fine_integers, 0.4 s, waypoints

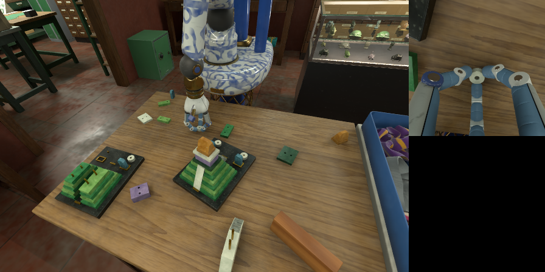R 375 12 815, -1 1 -100, -29 -96 0, 20, tips 0 -17 146, 15 9 146, -17 10 146. Base. Camera 896 278 1318, -65 -31 -69, -37 93 -7
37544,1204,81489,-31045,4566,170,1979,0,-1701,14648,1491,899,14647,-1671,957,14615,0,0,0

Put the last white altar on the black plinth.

38927,-314,83857,-31041,4567,183,373,0,-780,14177,529,318,14094,-644,298,14046,-7,-3,0
